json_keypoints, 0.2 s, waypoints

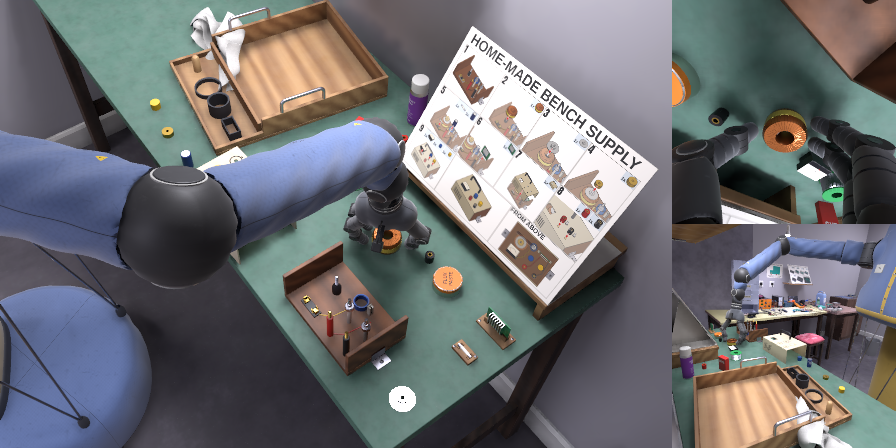R 880 -230 29, 14 23 -96, -86 50 0, 67, tips 0 -46 177, 15 44 178, -15 44 178. Base. Camera 608 -993 1159, 13 58 -80, 98 -22 0
{"arm": {"points": [863.3, -257.0, 144.7, 917.3, -251.8, 29.1, 841.9, -208.0, 28.8], "thumb": [0.0, -45.5, 176.7], "index": [15.2, 44.1, 178.4], "middle": [-15.2, 44.1, 178.4]}, "base": [0.0, 0.0, 0.000]}

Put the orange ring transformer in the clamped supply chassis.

{"arm": {"points": [863.0, -256.8, 145.2, 907.2, -245.9, 29.6, 851.5, -213.6, 29.3], "thumb": [0.0, -33.5, 176.7], "index": [15.2, 32.1, 178.4], "middle": [-15.2, 32.1, 178.4]}, "base": [0.0, -0.1, 0.000]}
